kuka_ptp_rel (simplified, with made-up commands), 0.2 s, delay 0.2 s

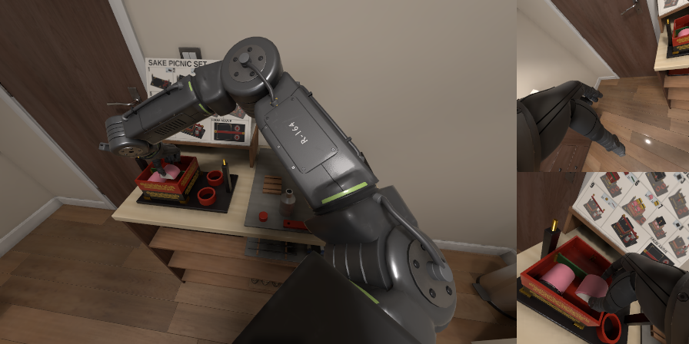R joints 119 14 -131 84 86 -73 117, 618 -122 963, 6 6 -100, 65 -76 0, 22, tips 14 15 104, 13 62 105, 5 38 53, -8 36 47, -18 35 42. L joints 9 117 19 115 107 -70 33, 429 343 1162, 0 0 -100, -100 0 0, 81, tips 13 10 103, 18 -89 104, 3 -90 105, -11 -90 102, -24 -88 86. Torso joints 655. Base. Head -42 43. Camera 115 -54 1331, 54 -50 -68, -67 -74 0

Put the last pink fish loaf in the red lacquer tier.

R: PTP_REL {A1 -0.34, A2 -0.03, A3 -0.12, A4 0.04, A5 -0.34, A6 0.32, A7 0.09}
R: GRIP(7.6)
